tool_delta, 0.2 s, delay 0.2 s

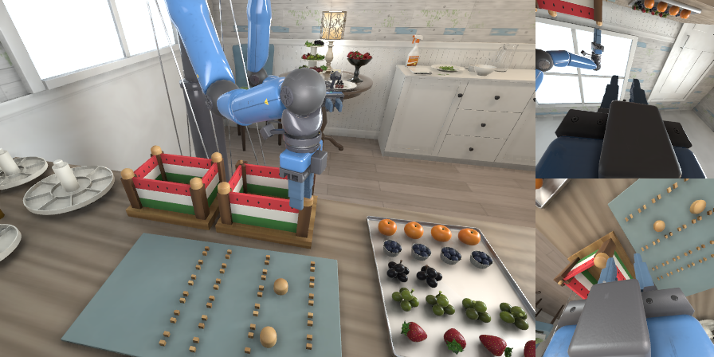R 69 350 432, 5 100 -3, -52 0 -85, 33. L 254 337 955, -2 0 -100, 100 0 -2, 24. Base. Camera 539, 0 57 82, 100 1 0

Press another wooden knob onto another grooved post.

R507576551498512510515 L500500500 B500500500
